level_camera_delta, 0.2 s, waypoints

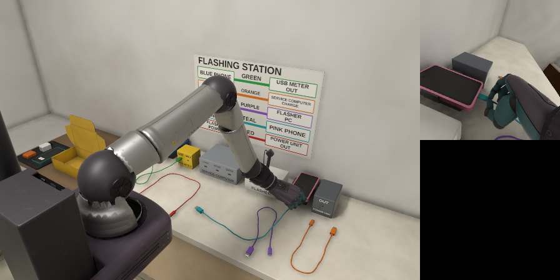R 298 754 905, 34 91 26, 83 -16 -54, 0, tips 17 39 106, 19 55 109, 7 45 62, -10 43 56, -22 42 51. Base. Camera 1723, -1 47 88, 100 2 0

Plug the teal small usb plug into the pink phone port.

R500500500500500500505t500494500i499506499m500498507r500498506l500499503 B500500500
